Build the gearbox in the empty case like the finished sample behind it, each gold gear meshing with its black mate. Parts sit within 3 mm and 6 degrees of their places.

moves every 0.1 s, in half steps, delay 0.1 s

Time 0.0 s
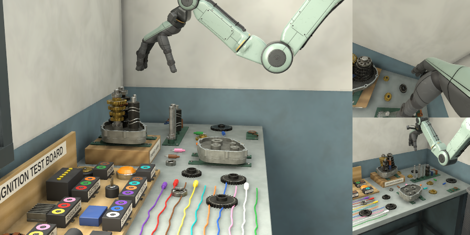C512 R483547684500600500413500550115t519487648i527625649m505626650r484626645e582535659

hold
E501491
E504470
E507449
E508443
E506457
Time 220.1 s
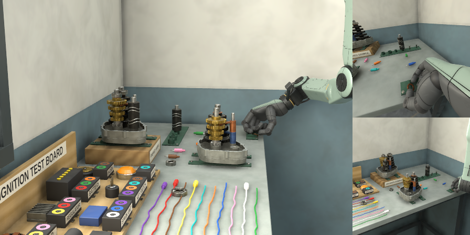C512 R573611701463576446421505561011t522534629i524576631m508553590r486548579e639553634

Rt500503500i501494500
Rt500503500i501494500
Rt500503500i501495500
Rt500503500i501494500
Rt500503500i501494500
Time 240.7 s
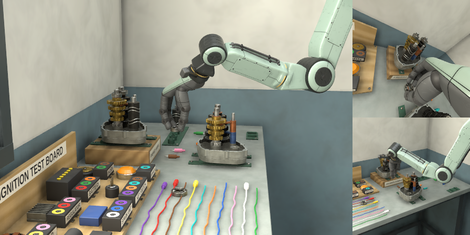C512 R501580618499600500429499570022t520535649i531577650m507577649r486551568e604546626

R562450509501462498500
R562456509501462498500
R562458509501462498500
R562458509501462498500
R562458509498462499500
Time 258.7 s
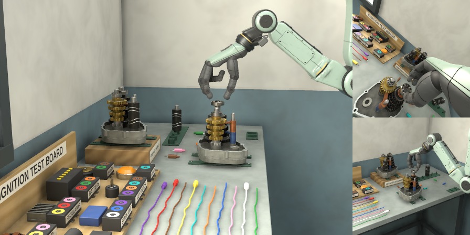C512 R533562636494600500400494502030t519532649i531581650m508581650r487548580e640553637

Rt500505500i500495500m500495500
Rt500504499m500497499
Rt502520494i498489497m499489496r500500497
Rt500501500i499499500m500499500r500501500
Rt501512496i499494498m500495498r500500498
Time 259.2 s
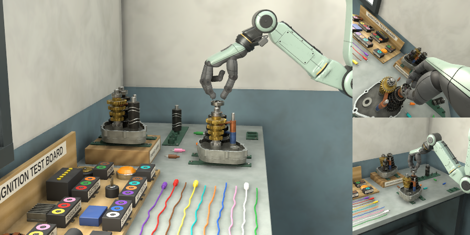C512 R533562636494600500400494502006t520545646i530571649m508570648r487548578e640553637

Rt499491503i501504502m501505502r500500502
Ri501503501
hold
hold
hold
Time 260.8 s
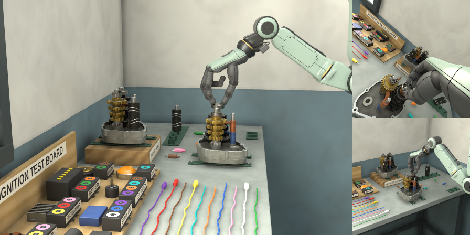C512 R533567636492600500400492502017t519539648i531575650m508574650r487549580e643552637

R504540500i499498500
R504540500t500498501
R504540500
R504536500t501497501i500497499m500501500
R504538500
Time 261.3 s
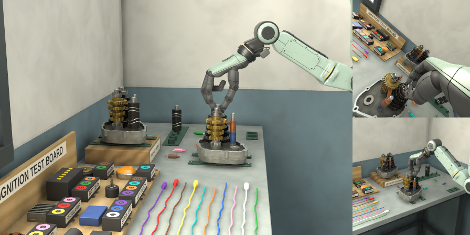C512 R534570636491600500400491502016t519540648i530576651m507574650r487549580e646552637

Rt501496501i500496499m501500500
Rt501495501
hold
R502530501t501490501i500500499m500505500
R497516501t501485501i500505499m500510500
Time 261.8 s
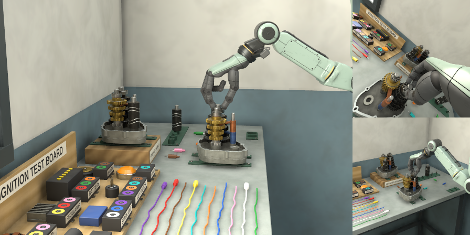C512 R534570636491600500400491503016t519539648i531576650m508574650r487549580e646552637

R496494500t501479501i499510499m500515500
R496468500t501477501i499513500m500515500
R490460517501494498500t500493500m500507500
R480478548501482498500t499503500i500503501m500500501
R470498570501474498500t499507500i501499501m500496500
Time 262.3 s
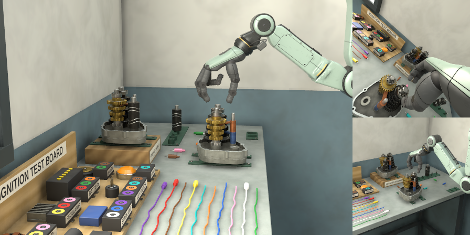C512 R532564638494600500400494499052t520519648i530588649m508591649r487549580e640553637

R462510584499470497500
R459516589499468497500t500503500m500498500
R460516592501468498500
R460516592503468499500
R460516592503468499500
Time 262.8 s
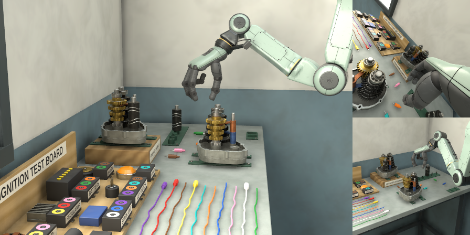C512 R521568662496600498405496469042t520525649i531587650m508587650r487549580e623551644

R460518592501468498500
R460518592501468498500
R461516590503468499500
R463514584503468499500
R465514581503470499500
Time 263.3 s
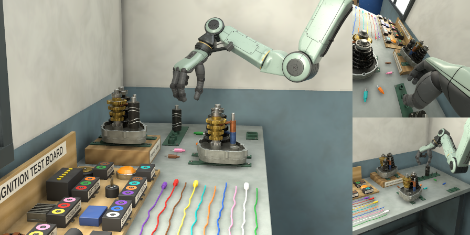C512 R511572687498600498419497441042t520525649i531587650m508587650r487549580e603543661

R467514571503474499500
R471514564503478499500
R472512562503478499500
R476510557503480499500
R479508550504482500500
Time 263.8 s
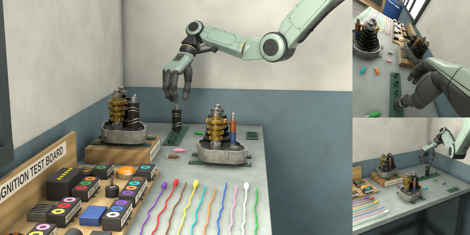C512 R502576706500600499435499424042t520525649i531587650m508587650r487549580e586528678

R488506530502488501500
R496502509
R500500500
hold
hold
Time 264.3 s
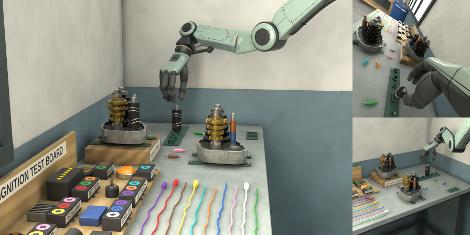C512 R500577711500600499441499419042t520525649i531587650m508587650r487549580e580520685

hold
R502520501
R504540502
R504552500
R502550501
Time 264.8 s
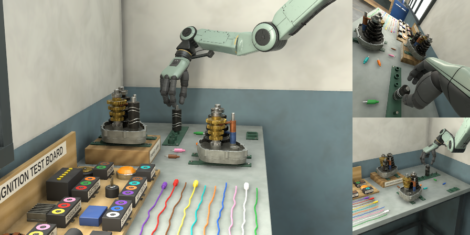C512 R500583711500600499441499419042t520525649i531587650m508587650r487549580e581520685

R500542500
R500528500
R500512500
R500502500
hold
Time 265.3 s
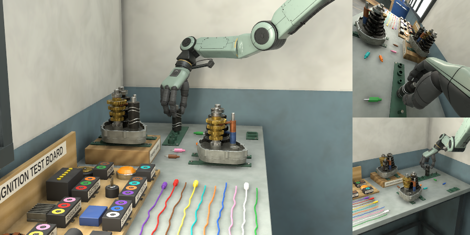C512 R501591711500600499441499419042t520525649i531587650m508587650r487549580e580519686

hold
Rt500503500i500496500m500496500
Rt500504500i500495500m500495500
Rt500504500i500495500m500495500
Rt500504500i500494500m500495500
Rt500504500i500495500m500495500
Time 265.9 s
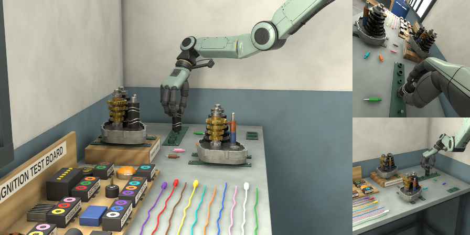C512 R501591711500600499441499419033t520529649i531582650m508582650r487549580e580520685

Rt500504500i500494500m500495500
Rt500508498i499495498m500496498r500500499
Rt502527492i498487496m499488495r500500497
Rt505544482i497479492m499480491r500500496
Rt506548478i497476491m499478489
Rt506548478i496474490m499476489r500500497
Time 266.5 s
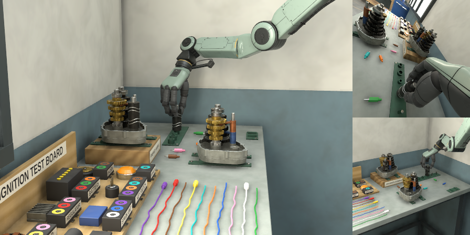C512 R501591711500600499441499419026t519532648i531578650m508578650r487549577e580520685

Rr500500497
Rr500500497
Rr500500497
Rr500501497
hold
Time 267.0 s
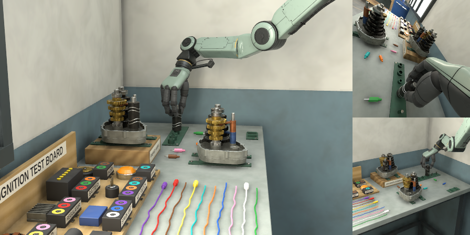C512 R501591711500600499441499419025t519533648i532577650m508578650r487549573e580520685

Rr500501497
hold
R498498499
Rt507547478r500501498
hold
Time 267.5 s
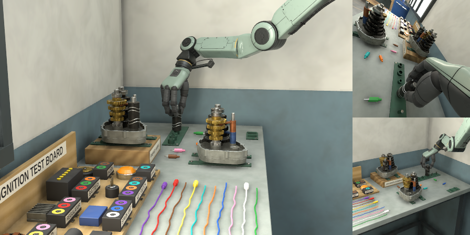C512 R501591711500600499441499419025t519533648i532577650m508578650r487550569e580519686

hold
R501482498
R503466497
R514458484
R528460467
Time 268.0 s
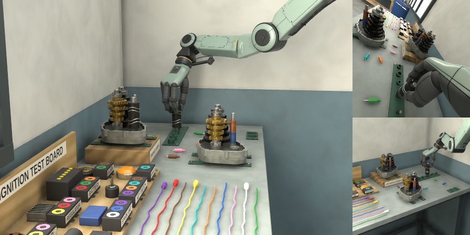C512 R501587711500600500441500419025t520533648i532578650m508578650r487551567e581521685

R540464450
R548472443
R553482436
R558484432
R563482425
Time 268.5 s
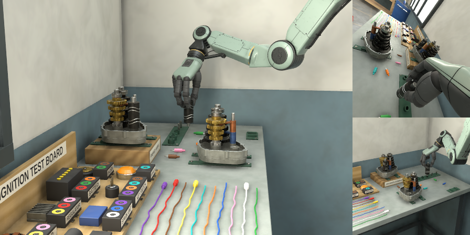C512 R513580696499600500441500419025t520533648i532578650m508578650r487551567e593535673

R567482421
R568480419
R568480419
R567482421
R567482421
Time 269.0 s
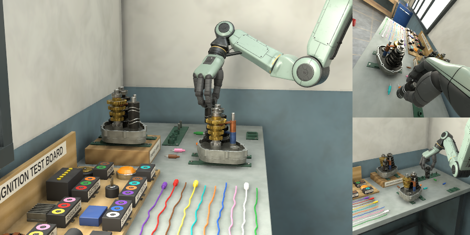C512 R531575675499600500441500419025t520533648i532578650m508578650r487551567e610547657

R566482418500500500500
R566482418
R566482418
R563482416
R557484414
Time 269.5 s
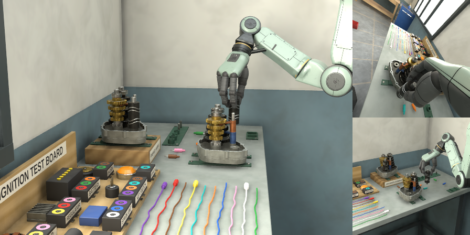C512 R550571652499600501441500419025t520533648i532578650m508578650r487551567e629552643

R543488407
R528492401
R511494399
R493496404
R459496422
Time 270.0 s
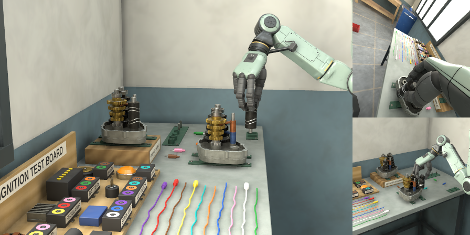C512 R558569626500600501441501419025t520533648i532578650m508578650r487551567e645552636

R429500443
R432516466
R454530485
R480520495
R496504500
